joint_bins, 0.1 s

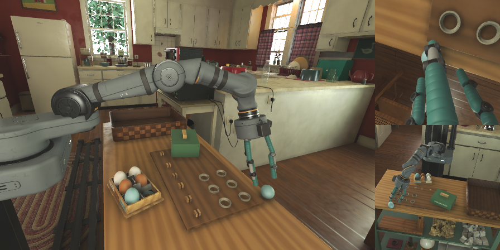R joints -19 39 65 41 -38 73 94, 725 -219 71, 12 -33 -93, -78 55 -30, 67. Torso joints 655. Base. Camera 277 -580 434, 40 85 -35, 91 -42 4

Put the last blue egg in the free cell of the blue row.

130 125 129 126 128 129 128 133 128 128 128 128
